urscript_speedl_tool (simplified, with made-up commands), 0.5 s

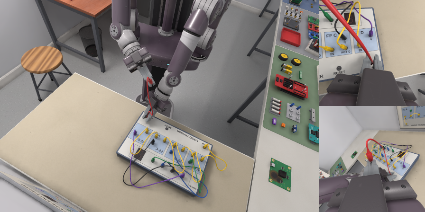R 33 508 438, 56 40 -73, -82 39 -41, 3. L 34 722 412, -40 82 -41, -72 0 70, 12. Base. Camera 806, 10 83 55, 99 -12 0

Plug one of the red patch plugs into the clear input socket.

right: speedl(in_tool([0.000, -0.001, -0.001, 0.00, 0.00, 0.00]), a=5)
right: rq_move(255)
left: speedl(in_tool([-0.008, 0.000, 0.004, -0.01, 0.00, 0.01]), a=5)
left: rq_move(255)
set_base([0.000, 0.000, 0.000])
